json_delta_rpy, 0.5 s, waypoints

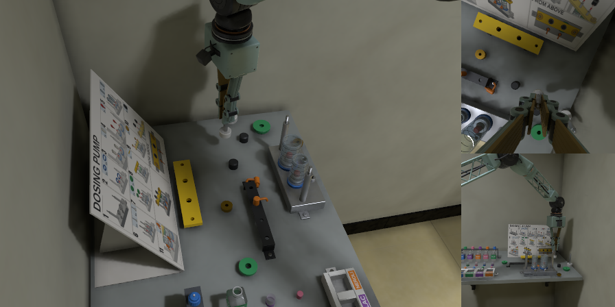R 456 -867 135, 1 -3 -100, 25 -97 3, 11. Base. Camera 658 -42 885, -18 -66 -73, -98 22 4

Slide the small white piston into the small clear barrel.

{"arm": {"position": {"x": -119.9, "y": 146.4, "z": 80.1}, "rotation": {"roll": 1.4, "pitch": 0.8, "yaw": 0.0}, "grip": 0.04}}
